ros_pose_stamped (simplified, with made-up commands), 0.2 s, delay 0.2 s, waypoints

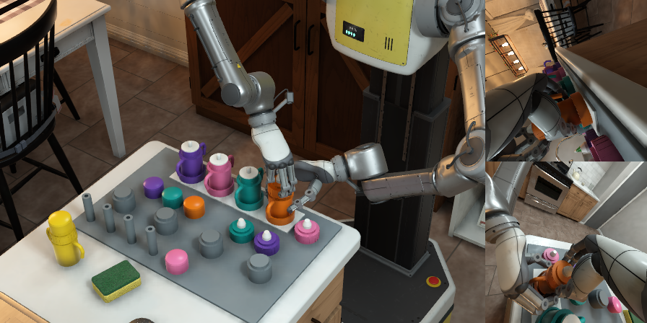R 542 29 119, 0 0 -100, 49 87 0, 49, tips 13 17 134, 26 83 135, 6 82 136, -11 47 60. L 535 29 54, 94 -12 -32, 12 99 0, 49, tips 13 -17 134, 24 -83 135, 6 -83 135, -11 -83 131. Base. Camera 1700 908 1366, -59 -51 -63, -63 77 -3
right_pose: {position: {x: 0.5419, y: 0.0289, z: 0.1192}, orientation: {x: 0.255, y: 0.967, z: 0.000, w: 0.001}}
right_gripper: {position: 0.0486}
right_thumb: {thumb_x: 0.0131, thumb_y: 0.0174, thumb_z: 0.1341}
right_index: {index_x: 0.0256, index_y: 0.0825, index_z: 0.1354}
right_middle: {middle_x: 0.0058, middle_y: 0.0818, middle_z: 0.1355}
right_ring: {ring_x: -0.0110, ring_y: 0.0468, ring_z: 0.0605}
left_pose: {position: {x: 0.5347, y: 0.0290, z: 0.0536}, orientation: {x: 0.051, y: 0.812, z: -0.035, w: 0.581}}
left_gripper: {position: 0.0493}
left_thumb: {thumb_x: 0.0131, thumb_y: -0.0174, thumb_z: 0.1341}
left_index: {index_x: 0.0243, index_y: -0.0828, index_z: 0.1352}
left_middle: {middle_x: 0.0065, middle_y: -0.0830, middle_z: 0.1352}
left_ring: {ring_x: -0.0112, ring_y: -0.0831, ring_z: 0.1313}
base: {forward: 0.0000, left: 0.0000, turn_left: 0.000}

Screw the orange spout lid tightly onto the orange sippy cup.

right_pose: {position: {x: 0.5405, y: 0.0276, z: 0.1175}, orientation: {x: 0.407, y: 0.913, z: -0.001, w: 0.000}}
right_gripper: {position: 0.0491}
right_thumb: {thumb_x: 0.0131, thumb_y: 0.0161, thumb_z: 0.1341}
right_index: {index_x: 0.0256, index_y: 0.0837, index_z: 0.1355}
right_middle: {middle_x: 0.0057, middle_y: 0.0829, middle_z: 0.1356}
right_ring: {ring_x: -0.0110, ring_y: 0.0468, ring_z: 0.0604}
left_pose: {position: {x: 0.5350, y: 0.0285, z: 0.0536}, orientation: {x: 0.052, y: 0.813, z: -0.033, w: 0.579}}
left_gripper: {position: 0.0343}
left_thumb: {thumb_x: 0.0201, thumb_y: -0.0719, thumb_z: 0.1108}
left_index: {index_x: 0.0220, index_y: -0.0500, index_z: 0.1252}
left_middle: {middle_x: 0.0055, middle_y: -0.0653, middle_z: 0.1302}
left_ring: {ring_x: -0.0111, ring_y: -0.0752, ring_z: 0.1298}
base: {forward: -0.0003, left: -0.0004, turn_left: 0.000}
